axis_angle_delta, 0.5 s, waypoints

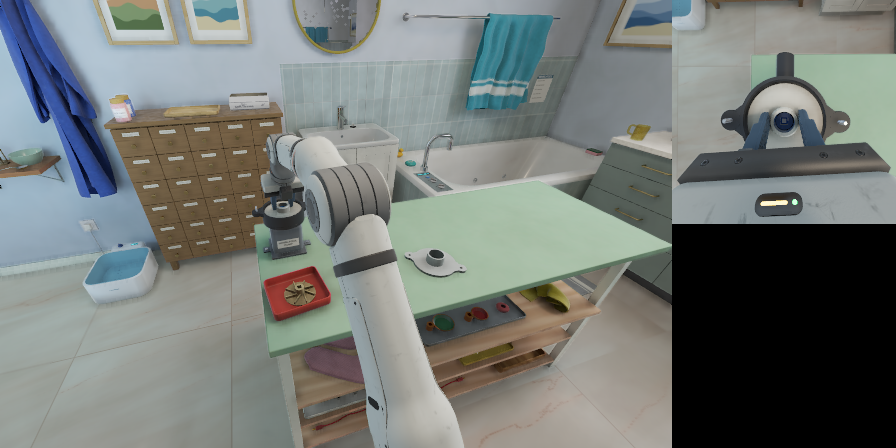R 790 130 985, 42 8 -90, 17 -98 0, 39. Camera 10 131 1419, 81 -17 -55, -21 -98 0

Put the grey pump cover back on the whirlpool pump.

position: 0.0 0.0 -0.1; rotation: 0.22 0.97 -0.06 0.5; gripper: 6.3
